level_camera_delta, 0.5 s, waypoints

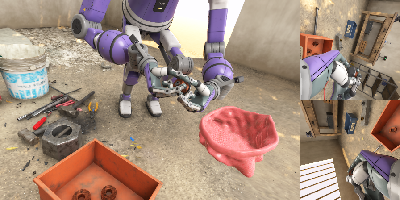R 114 172 380, 79 -34 -51, -20 65 -74, 2, tips 14 34 123, 16 56 123, 7 46 61, -10 43 56. L 121 192 396, -82 -51 -24, 19 -65 74, 14, tips 17 -27 124, 16 -68 125, 7 -45 63, -10 -43 56. Camera 652, 9 52 85, 99 -16 0

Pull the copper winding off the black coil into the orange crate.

R486493494499501501498t506533485i505473487m500498502r500500500 L510507501501499499486t503468488i505535485m500501500r500501500
